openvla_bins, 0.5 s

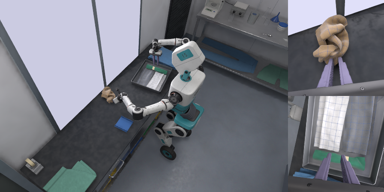R 135 -357 2220, 8 71 70, -91 -23 34, 30. L -294 43 2020, -45 15 88, 73 -51 46, 16. Base. Camera 1639, 6 -62 -78

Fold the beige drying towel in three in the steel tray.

128 128 128 128 128 128 60 128 128 128 128 128 128 16 128 128 128
